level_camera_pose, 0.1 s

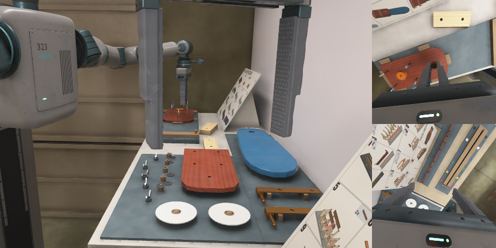R 38 77 292, 0 100 0, -94 0 -33, 128. L -8 254 1459, 0 100 -1, -21 -1 -98, 19. Base. Camera 360, 0 24 97, 100 -2 0
R509519323500600500406500467128 L498564615500600499479499402019 B500500500

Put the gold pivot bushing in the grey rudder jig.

L498563618500600500479500402000
